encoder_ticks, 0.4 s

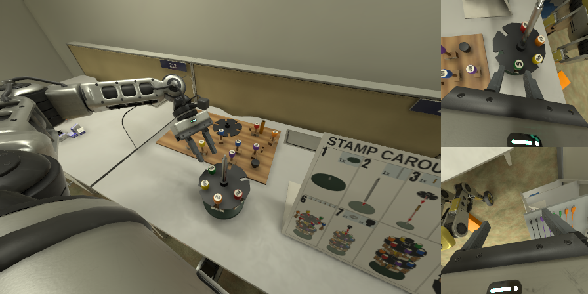R joints 105 33 64 108 72 102 34, 57 -572 282, 0 0 -100, 0 -100 0, 110. L joints 68 76 -74 110 -58 76 -79, 349 238 144, -17 -61 -77, -96 28 0, 40. Torso joints 351. Base. Head 31 45. Camera 109 43 477, 61 37 -70, 52 -85 0
3247,2422,2780,3281,2867,3205,2435,110,2819,2915,1205,3303,1384,2916,1151,40,351,0,0,2048,2406,2556

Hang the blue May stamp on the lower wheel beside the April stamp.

3247,2422,2780,3281,2867,3205,2435,110,2886,2815,1202,3232,1208,2980,1293,40,351,0,0,2048,2405,2556
